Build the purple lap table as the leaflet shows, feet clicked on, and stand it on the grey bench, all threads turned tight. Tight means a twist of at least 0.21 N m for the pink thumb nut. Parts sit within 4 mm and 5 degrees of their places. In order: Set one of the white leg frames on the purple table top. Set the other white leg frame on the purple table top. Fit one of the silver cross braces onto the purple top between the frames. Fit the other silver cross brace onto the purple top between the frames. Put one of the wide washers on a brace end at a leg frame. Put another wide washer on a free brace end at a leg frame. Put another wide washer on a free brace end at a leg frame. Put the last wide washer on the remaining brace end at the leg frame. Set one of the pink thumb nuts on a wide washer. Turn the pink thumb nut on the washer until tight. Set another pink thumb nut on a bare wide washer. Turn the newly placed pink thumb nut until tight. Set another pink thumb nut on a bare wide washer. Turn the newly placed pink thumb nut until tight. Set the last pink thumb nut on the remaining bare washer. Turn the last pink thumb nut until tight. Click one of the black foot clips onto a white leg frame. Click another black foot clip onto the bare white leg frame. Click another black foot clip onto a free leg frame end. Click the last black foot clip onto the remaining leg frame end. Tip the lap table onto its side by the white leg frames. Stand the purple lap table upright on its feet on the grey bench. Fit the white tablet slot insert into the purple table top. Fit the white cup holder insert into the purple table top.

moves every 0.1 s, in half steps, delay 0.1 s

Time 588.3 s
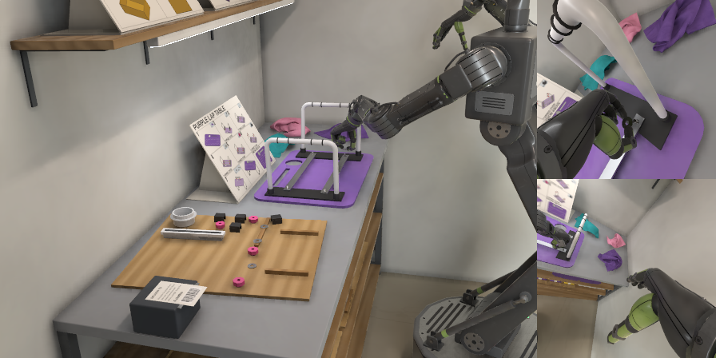C522 R668584782500600500423500564096t515488623i521606624m504606625r487607622l472604602e746582778 L569676761501600500567499426009t518470607i518438608m506455565r490458557l478459552e589621665

L502504504
hold
hold
hold
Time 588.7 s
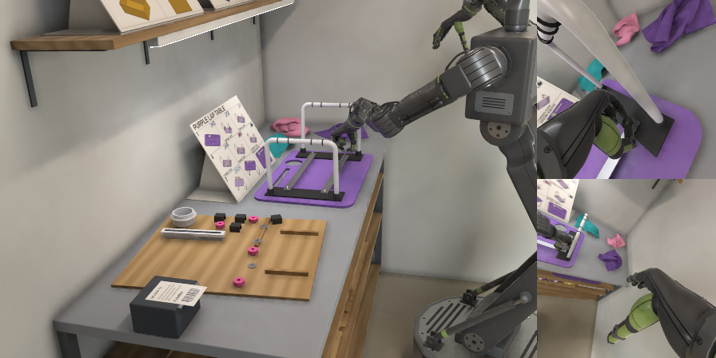C522 R668584782500600500423500564096t515488623i521606624m504606625r487607622l472604602e746582778 L569678762501600501567500426009t518470607i518438608m506455565r490458557l478459552e590621666

hold
hold
L499498494
hold
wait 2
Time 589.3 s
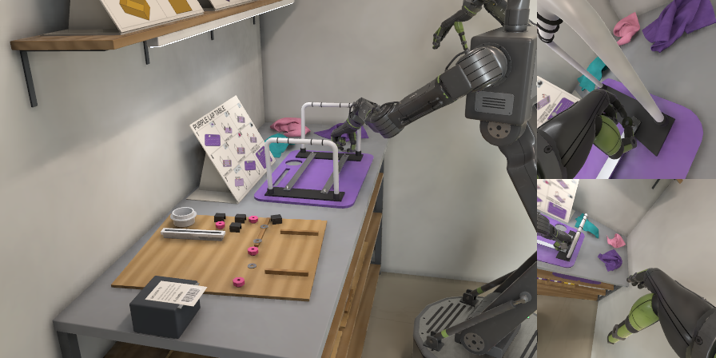C522 R668584782500600500423500564096t515488623i521606624m504606625r487607622l472604602e746582778 L569678762501600501567500426009t518470607i518438608m506455565r490458557l478459552e589621666

hold
L500502496
L500506496
L500508496
L500506498
L500504498
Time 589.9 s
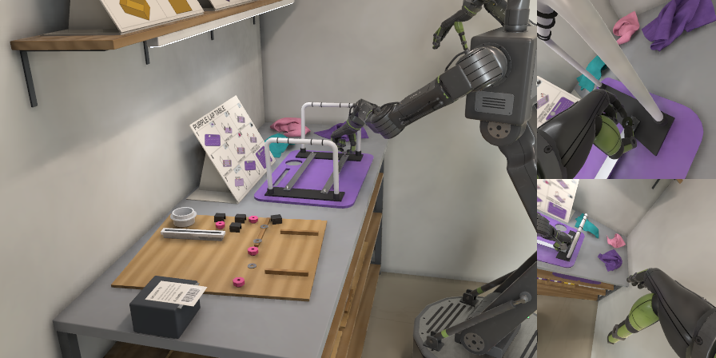C522 R668584782500600500423500564096t515488623i521606624m504606625r487607622l472604602e746582778 L569679762501600501567500426009t518470607i518438608m506455565r490458557l478459552e590621666

L500502498
L502500498
hold
L501498494
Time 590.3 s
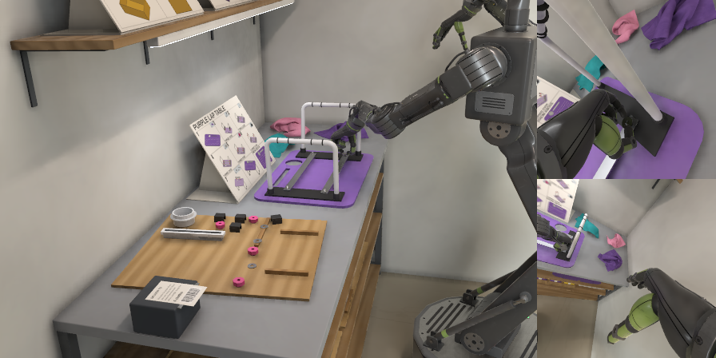C522 R668584782500600500423500564096t515488623i521606624m504606625r487607622l472604602e746582778 L569680762501600501567500426009t518470607i518438608m506455565r490458557l478459552e590621666

hold
L498500496
L498500496
hold
